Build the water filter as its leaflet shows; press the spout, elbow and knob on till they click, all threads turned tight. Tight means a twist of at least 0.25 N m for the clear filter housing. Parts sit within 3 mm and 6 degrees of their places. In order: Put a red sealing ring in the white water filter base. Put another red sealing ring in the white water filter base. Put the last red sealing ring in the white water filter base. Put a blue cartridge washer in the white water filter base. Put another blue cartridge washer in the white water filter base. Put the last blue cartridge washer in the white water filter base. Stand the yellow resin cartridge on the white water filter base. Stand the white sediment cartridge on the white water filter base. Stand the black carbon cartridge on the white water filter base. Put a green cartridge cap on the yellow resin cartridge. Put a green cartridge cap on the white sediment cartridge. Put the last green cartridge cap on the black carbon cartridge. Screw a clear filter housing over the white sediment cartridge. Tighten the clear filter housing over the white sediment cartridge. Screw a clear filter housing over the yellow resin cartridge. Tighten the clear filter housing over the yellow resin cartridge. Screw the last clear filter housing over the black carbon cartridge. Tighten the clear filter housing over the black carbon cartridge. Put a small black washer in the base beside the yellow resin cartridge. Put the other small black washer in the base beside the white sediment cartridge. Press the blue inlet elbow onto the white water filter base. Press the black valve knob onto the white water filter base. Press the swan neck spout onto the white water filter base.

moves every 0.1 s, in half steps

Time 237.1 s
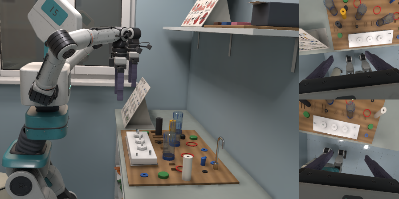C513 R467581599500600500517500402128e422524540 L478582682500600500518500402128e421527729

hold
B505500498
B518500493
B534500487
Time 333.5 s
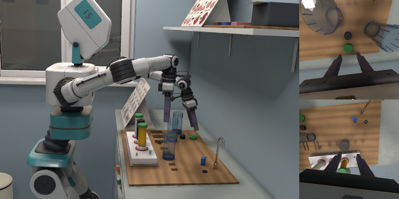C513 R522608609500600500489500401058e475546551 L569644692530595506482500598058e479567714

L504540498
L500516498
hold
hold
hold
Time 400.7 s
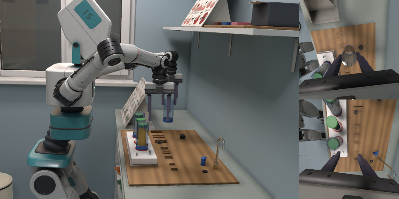C513 R515611607504600500600496504070e463529552 L528608690501600500597499523057e471557737

R580546460496438494500e544568478 L448444426498410502500
R580550462496438494500 L450446426500408500500
R578552464496438492500 L450448428500406500500
R578554464494440492500 L448448426498406502500
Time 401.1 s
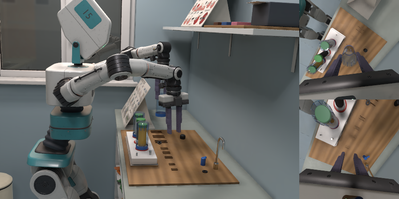C513 R533622599508600500587494550036e471543549 L516596674501600500559499581057e470548731

R576556464494440492500 L448450424498406502500
R576556466494440494500 L448454424500404500500
R576556466494442494500 L446458422500402500500
R574558466492442492500 L446464422500400500500
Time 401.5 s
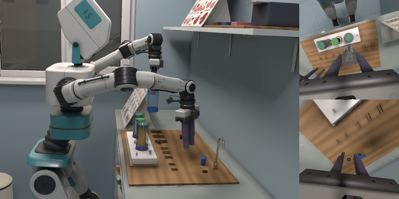C513 R549634590511599499556494583036e478553551 L504586656501600500489500599057e468539721

R574560468492442492500 L446472422498398500500
R572558468492444494500 L446488422498400500500e476460448
R568554472492448494500 L450506426500408500500e478468450
R554544478494460494500 L466526450500436502500e492486468
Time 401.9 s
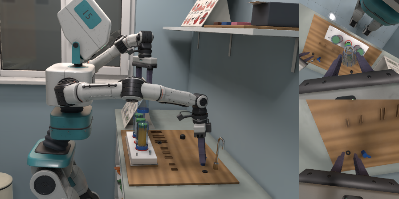C513 R564647583515599499518499598036e484565558 L493585640501600501427500568057e463530709

R538530486496472494500 L484536476498468502500
R522514496496484496500 L494524494498488500500
hold
R500498502500500498500
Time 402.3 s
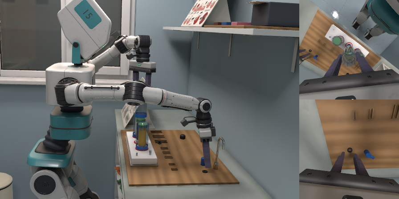C513 R568650582516599498508500600036e486569561 L492590638500600500421500561057e463530708

R500500500 L500500500
hold
L504506502
L504512502500496502500
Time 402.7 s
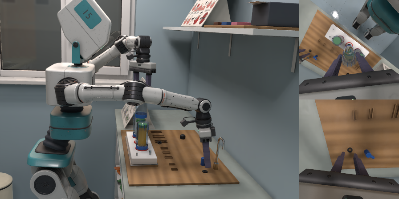C513 R568650581517599498509500600036e486569560 L492590638500600500421500561057e464530708

L504518500500472502500
L502526500500444500500
L500542500500434498500
L500558500500434500500
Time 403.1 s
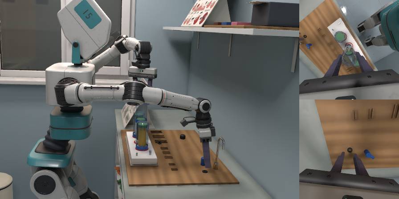C513 R568650582517599498509500600036e486569560 L492597639500600500405500530057e463530708

L500570500500432500500
L500576500500432500500
L498570498500436500500e482480476
L498562498500442500500e444440438
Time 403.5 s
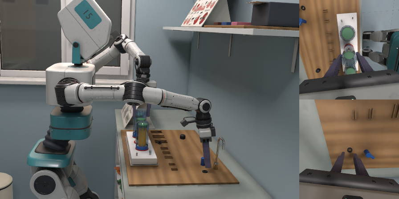C513 R568650582517599498509500600036e486569560 L492615638499600500403499474057e463529705

L502544500500460498500e446448440
L504528502e478482472
L502518502498498500500e498500492
hold
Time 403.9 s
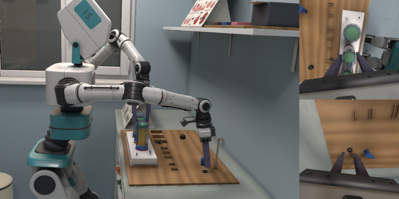C513 R568650582517599498509500600036e486569560 L492620638500600500408500462057e456523697

L502504500500500500500
hold
L502504500500504500500
L502504500500538500500
L502504500500580500500
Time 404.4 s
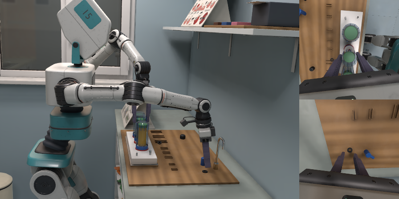C513 R568650582517599498509500600036e486569560 L492620638500600500406500466057e456523698

L502504500500600500500
L502504500500606500500
L502504500500606500500
L504504500500606500500
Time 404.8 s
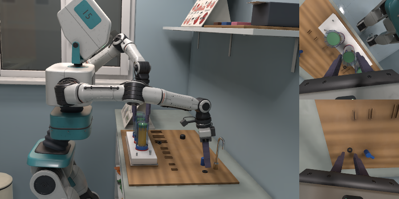C513 R568650582517599498509500600036e486569560 L492620638500600500412500548057e462529703

L504504500500606500500
L504504500500606500500
L504504500500608500500
L504504498500608500500
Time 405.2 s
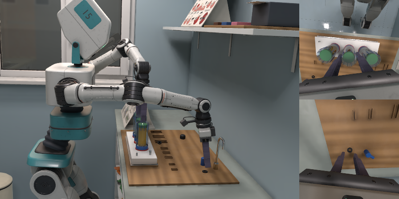C513 R568650582517599498509500600036e486569560 L492621639500600500473500596057e467536707

L504504498500606500500
L504504498500606500500
L504504498500606500500e514526508
L504504498500606500500
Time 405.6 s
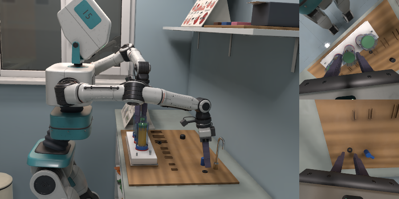C513 R568650582517599498509500600036e486569560 L492621639500600500551500586057e471542710

L504504498500606500500
L504504496498606500500
L504504496498606500500
L504504496498606500500
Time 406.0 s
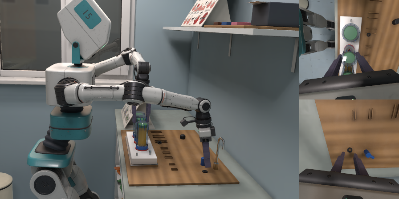C513 R568650582517599498509500600036e486569560 L492621639500600500597500523057e473547711

L502504496498606500500e508520504
L502504496498606500500
L502504496498608500500
L502504496498608500500
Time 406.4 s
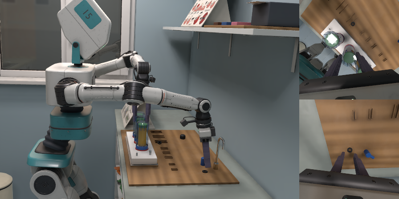C513 R568650582517599498509500600036e486569560 L492621639500600500584500446057e475552712

L502504496498606500500
L502504496498606500500
L500504496498606500500
L500504496500606500500
